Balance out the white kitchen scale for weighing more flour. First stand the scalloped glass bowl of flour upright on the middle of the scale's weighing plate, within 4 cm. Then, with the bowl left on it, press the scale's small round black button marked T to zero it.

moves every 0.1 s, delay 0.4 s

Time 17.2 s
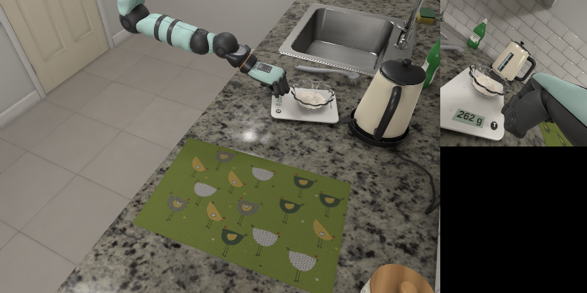C547 R546661458535593486586463464000t531545585i519535619m505544575r489540566l473538560e429619508

Rt498499499
R500501500t497500499i500499500
R499504501
R499509502t498501499i500498499
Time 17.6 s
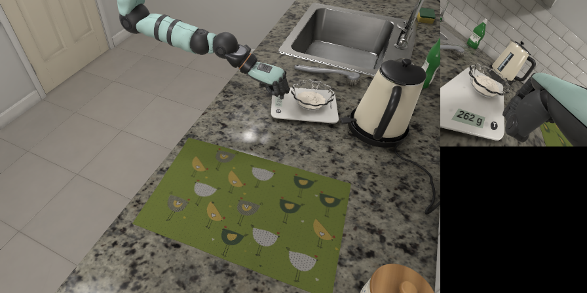C547 R546661458535593486586463464000t528541581i521550625m505544575r489540566l473538560e429619508

R500516502t498501499
R500520502t498501499
R500520502t497501499i500498500
R500518501t498501499i500497499
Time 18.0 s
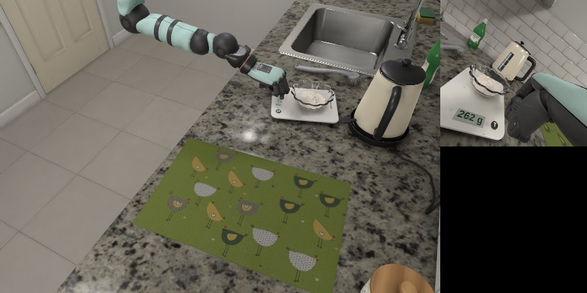C547 R546662458535593486585463464000t526541581i521549625m505544575r489540566l473538560e429619508

R500515500i500498500
R499511500t499501500i500501500
R499507500i500501500
R500505500
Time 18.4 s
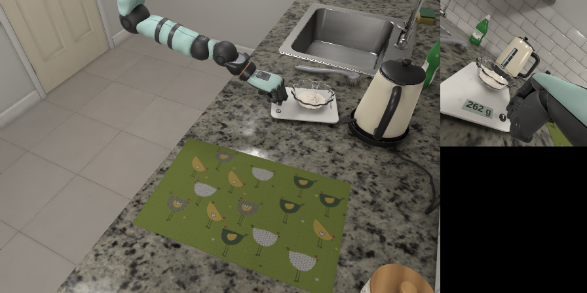C547 R545670459535593486586463464000t523542581i520548625m505544575r489540566l473538560e429619508

Ri500502501
R499503500500500501500i500501500
Ri500502501
Ri500503501
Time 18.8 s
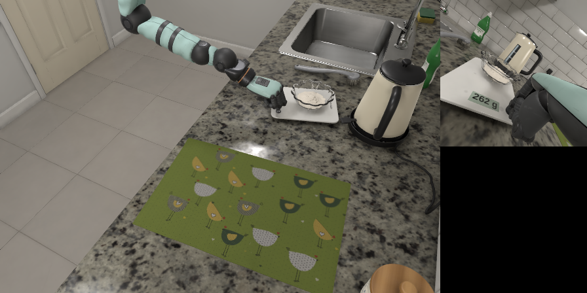C547 R545675459535593486585462464000t521543581i520545624m505544575r489540566l473538560e430619508

R499502501
R499497501i500502501
R499489500
R500477500i500501500
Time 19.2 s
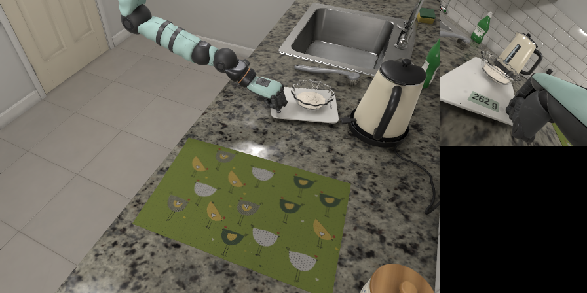C547 R546674459535593486585462464000t521544581i520545624m505544575r489540566l473538560e430619508

R498467501i500499500
R493462503
R489461504
R486466506
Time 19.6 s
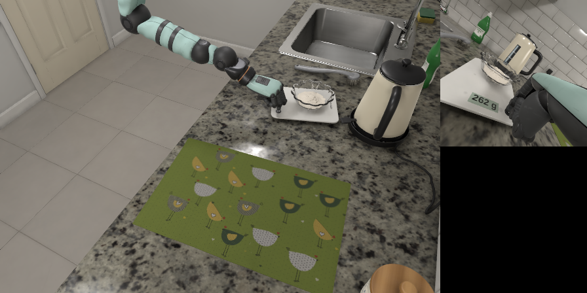C547 R545672459534593486586463464000t521544581i520548625m505544575r489540566l473538560e430619508

R486472506
R488479505
R492483504
R494489503
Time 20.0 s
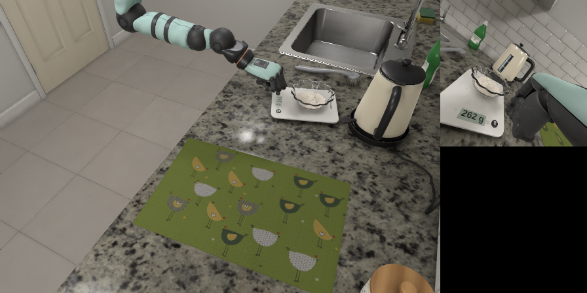C547 R542657460534593486586463464000t521544581i520547624m505544575r489540566l473538560e426618510

R497493501
R499497500
hold
hold
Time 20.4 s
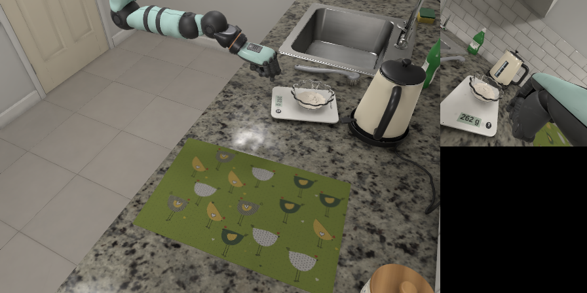C547 R537646462534593486586463464000t521544581i520547624m505544575r489540566l473538560e421618513

Ri500501500
Rt499501510i501512503m500500506r500499502
Rt497488533i503528505m500506525r500499518l501498508
Rt495462542i504547502m500531544r500515543l500504531
Rt496449530i504542498m500554541r497548551l494532547
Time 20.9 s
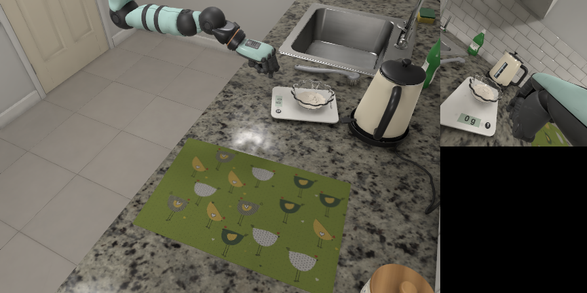C547 R536645463534593486586463464000t521544581i520547624m505544575r489540566l473538560e421617513

Rt497458510i503530495m500550522r495560534l487564533
Rt499477499m500530506
Rm500515500r498524499l494529496
Rt500496499r499511499l498510495
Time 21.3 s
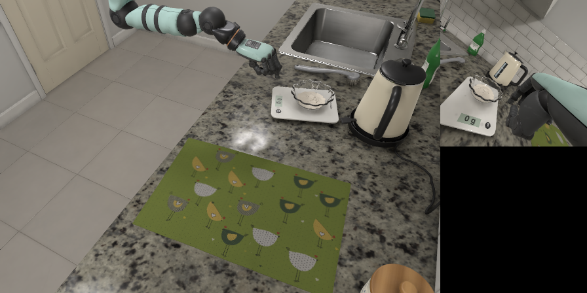C547 R536645463534593486586463464017t518532614i523576629m505551603r489540588l474535572e421617513

hold
hold
hold
hold
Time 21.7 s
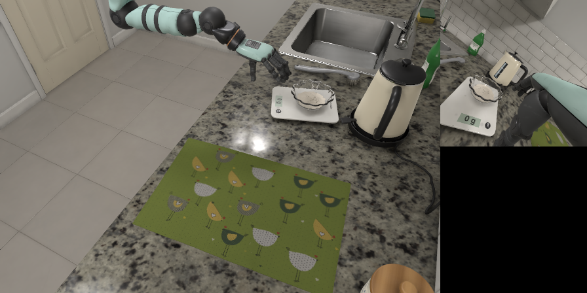C547 R536645463534593486586463464096t515489623i526605625m505603626r484600623l461597606e421617513

hold
hold
hold
hold
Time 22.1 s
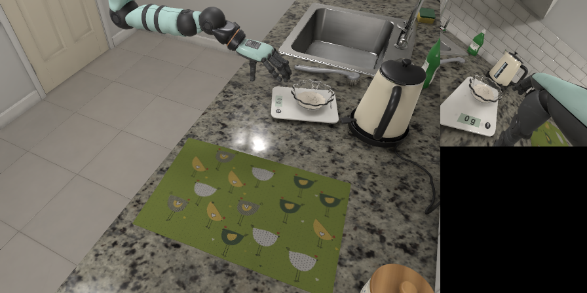C547 R536645463534593486586463464096t515488623i526605625m505607626r484606622l461599605e421617513

hold
hold
hold
hold
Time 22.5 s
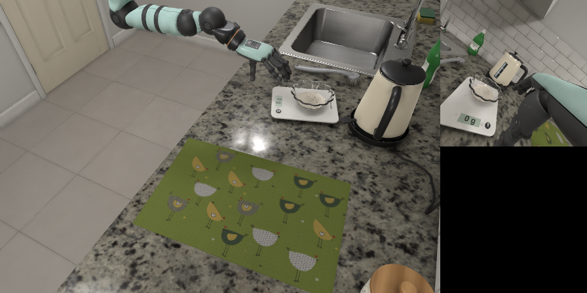C547 R536645463534593486586463464096t515488623i526605625m505607625r484606622l461599605e421617513

done
